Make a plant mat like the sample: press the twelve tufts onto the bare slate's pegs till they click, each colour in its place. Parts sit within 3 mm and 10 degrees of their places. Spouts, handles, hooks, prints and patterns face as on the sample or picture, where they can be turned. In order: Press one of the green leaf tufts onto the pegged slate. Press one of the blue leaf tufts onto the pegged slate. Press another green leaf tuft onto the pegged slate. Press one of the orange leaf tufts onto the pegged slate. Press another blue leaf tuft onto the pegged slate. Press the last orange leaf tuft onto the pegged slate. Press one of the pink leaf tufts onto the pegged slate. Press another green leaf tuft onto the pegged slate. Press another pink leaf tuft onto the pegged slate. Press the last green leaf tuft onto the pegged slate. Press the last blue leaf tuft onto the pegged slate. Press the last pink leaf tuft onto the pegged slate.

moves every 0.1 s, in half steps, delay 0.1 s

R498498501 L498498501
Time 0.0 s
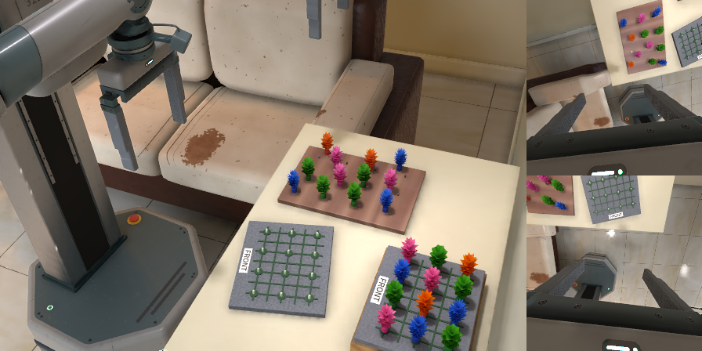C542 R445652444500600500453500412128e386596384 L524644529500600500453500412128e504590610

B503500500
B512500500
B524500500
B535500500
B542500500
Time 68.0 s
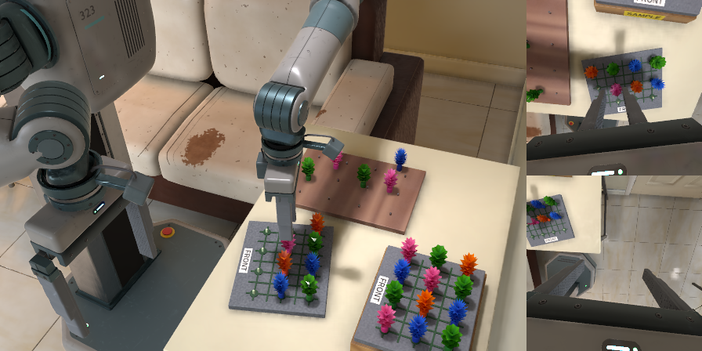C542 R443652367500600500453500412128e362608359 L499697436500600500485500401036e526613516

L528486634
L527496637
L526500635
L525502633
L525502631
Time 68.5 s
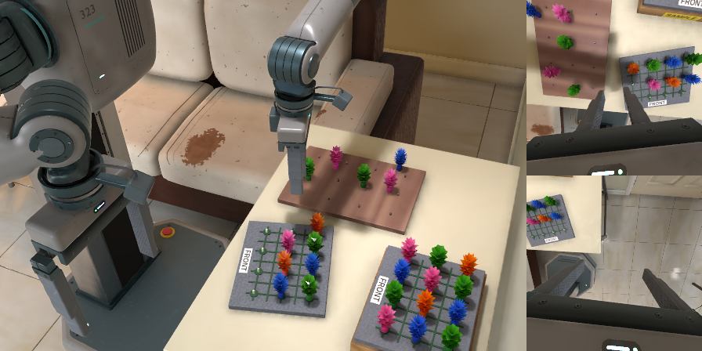C542 R443652367500600500453500412128e362608359 L505693462500600499485499401042e536609540

L521508617
L517516595e510504588
L510522565
L507524538
L502516518
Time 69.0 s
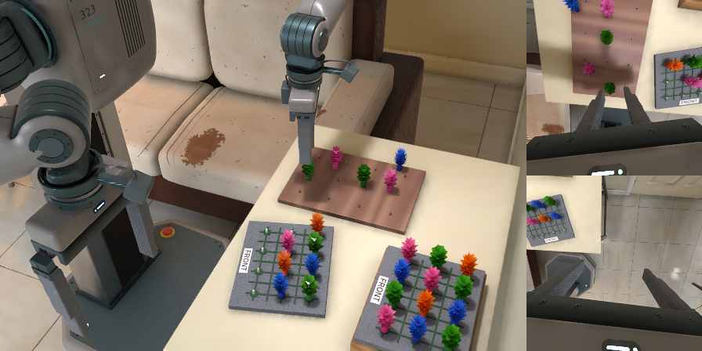C542 R443652367500600500453500412128e362608359 L510695485500600499485499401042e540609562

hold
hold
L499500503
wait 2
L498512501
L497526499
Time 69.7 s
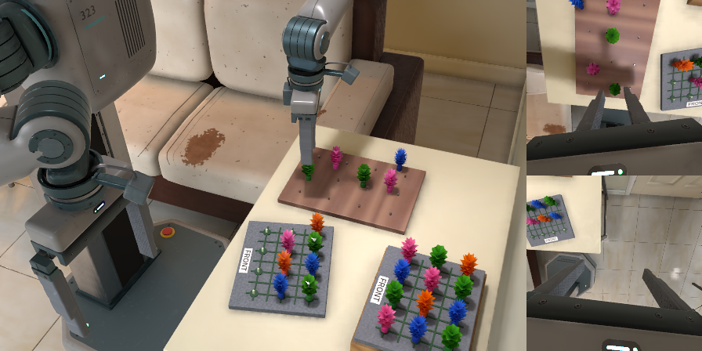C542 R443652367500600500453500412128e362608359 L511698487500600500485500401042e541610564

L497546499
L500558500
L499554503
L499542503
hold
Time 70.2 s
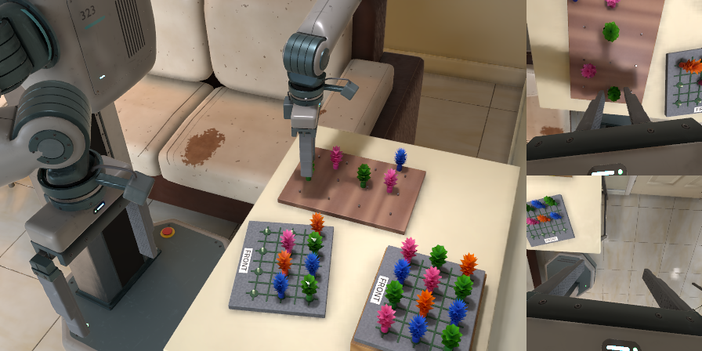C542 R443652367500600500453500412128e362608359 L510707486500600500485500401042e541617562

L498508501
hold
L499500503500500500460
L499500503500500500460
L499500503500500500467
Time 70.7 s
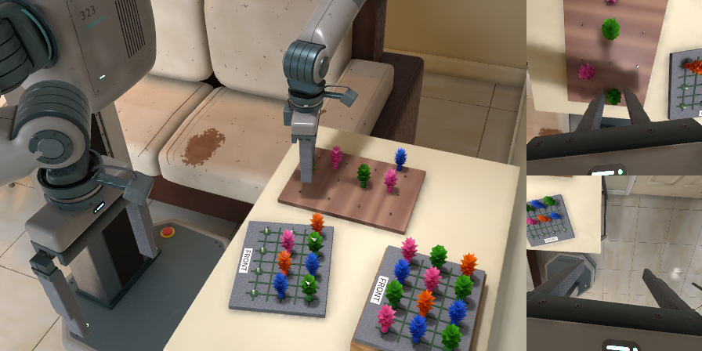C542 R443652367500600500453500412128e362608359 L510710486500600500485500401033e541619562

hold
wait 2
L499484503
L499464503
L500430500
L497406495e497440495
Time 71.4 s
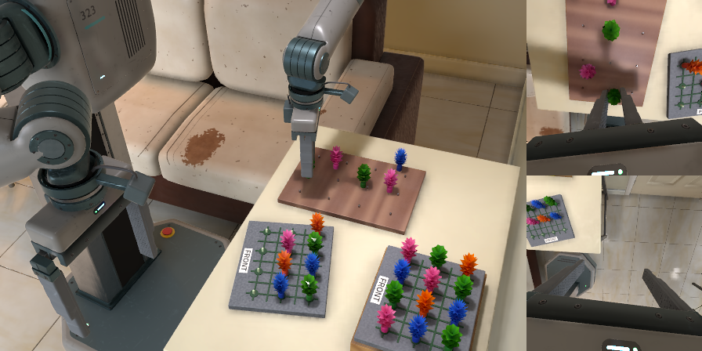C542 R443652367500600500453500412128e362608359 L510707486500600500485500401026e541617562

L490402466e494434468
L482416431
L476448397
L470474377
L468492371
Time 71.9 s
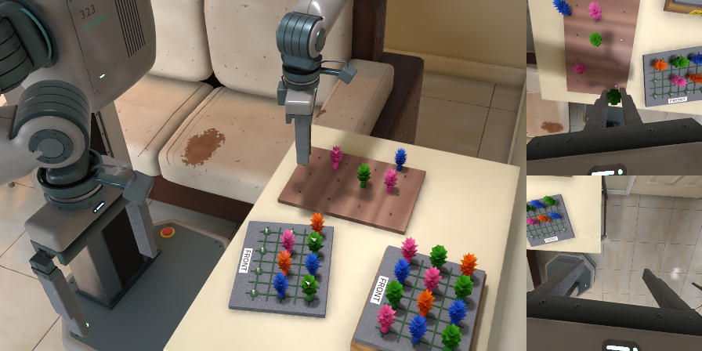C542 R443652367500600500453500412128e362608359 L507690474500600500485500401026e539606554

L469498375
L471504390
L476510409
L484516437
L490518461
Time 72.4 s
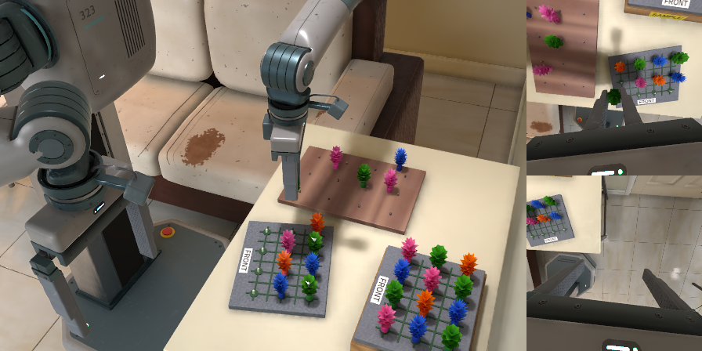C542 R443652367500600500453500412128e362608359 L501691450500600501485501401026e533608529

L497514483
hold
hold
hold
hold
L498512504
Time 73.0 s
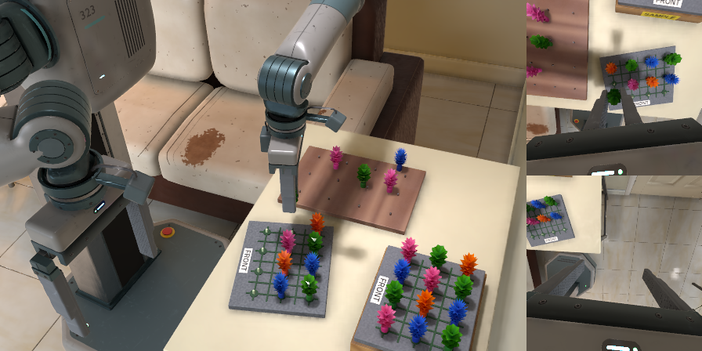C542 R443652367500600500453500412128e362608359 L501693446500600500485500401026e531610525

L498528504e497512492
L498546504
L499554503
L498552501
L499544503
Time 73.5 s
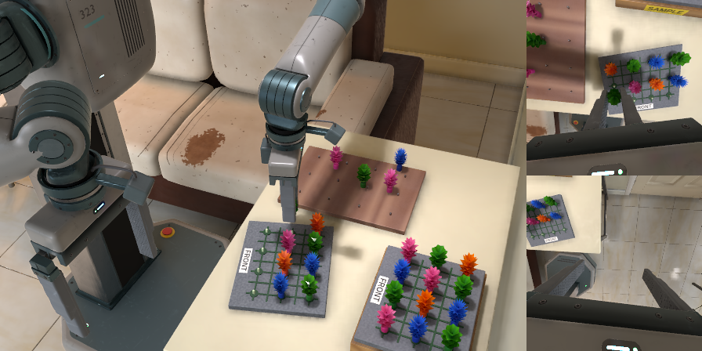C542 R443652367500600500453500412128e362608359 L500701446500600500485500401026e530613524

L499534503
L499526503
L499518503
L499514503
L499514503
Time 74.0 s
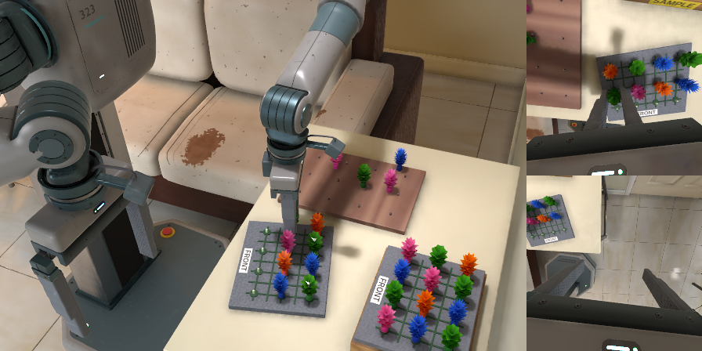C542 R443652367500600500453500412128e362608359 L500708446500600500485500401026e530618523

L499516503
L499516503
L499522503
L499528503
L499532503
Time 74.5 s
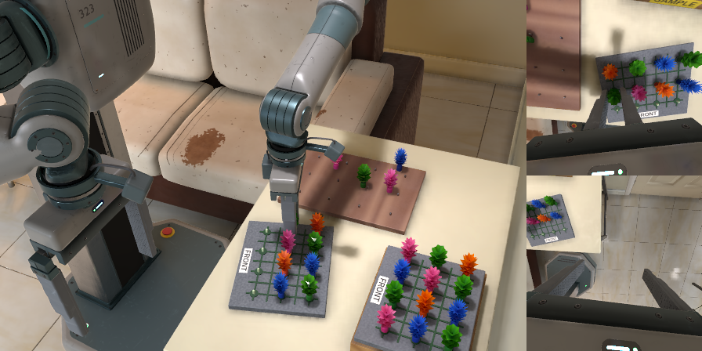C542 R443652368500600500453500412128e362607359 L500709446500600500485500401026e530619523

L499534503
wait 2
L499538503
L499542503
L499544503
hold
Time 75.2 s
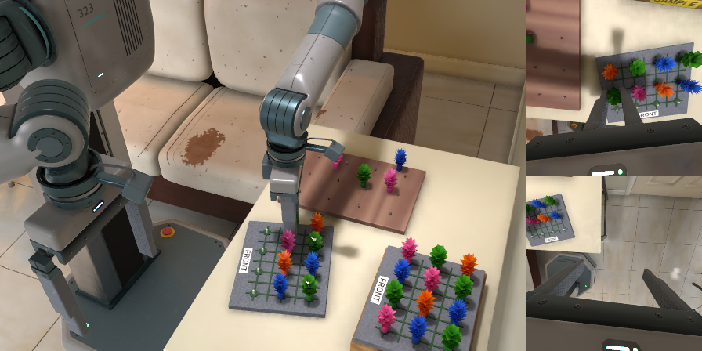C542 R443652368500600500453500412128e362608359 L500709446500600500485500401026e530620522

L499542503
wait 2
L499522503
L499504503500500500510
L499500503
L498490501
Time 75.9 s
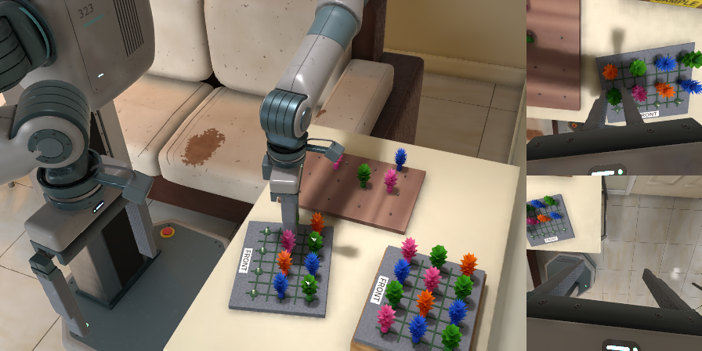C542 R443652367500600500453500412128e362608359 L501710446500600501485501401036e530620522

L496484505497500499500
L496488505
L498480504
L501464502
L508432505
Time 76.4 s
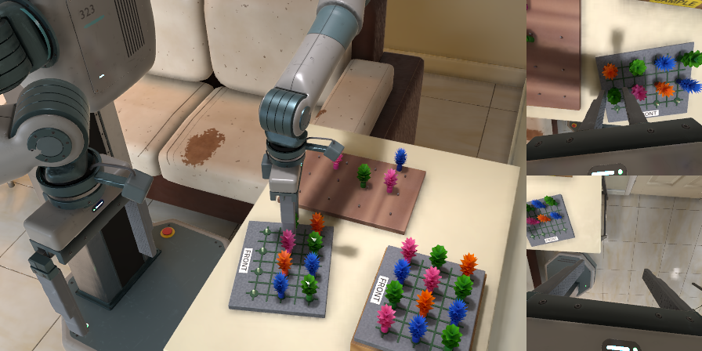C542 R443652367500600500453500412128e362607359 L500708446500600500485500401036e530619523

L518410514
L551418532
L584446551500500500506
L610476566
L623492572
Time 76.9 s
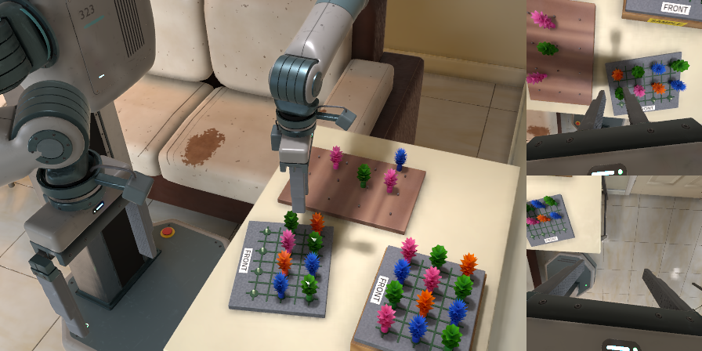C542 R443652367500600500453500412128e362607359 L507694450500600500485500401042e533611530

L624498573e523498582
L624498573
L620498571
L617500570
L606508563
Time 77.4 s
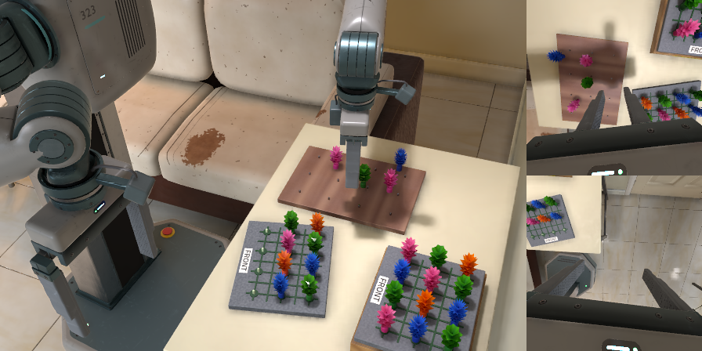C542 R443652367500600500453500412128e362608359 L534693464500600500485500401042e539610548

L588514553
L560520535
L535522523
L514518510
hold
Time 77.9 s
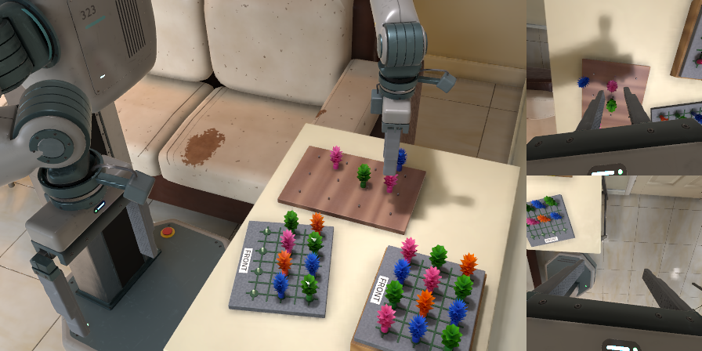C542 R443652367500600500453500412128e362608359 L551696474500600500485500401042e540613557

L499502503
hold
hold
L500512504
L502526503
L502548503
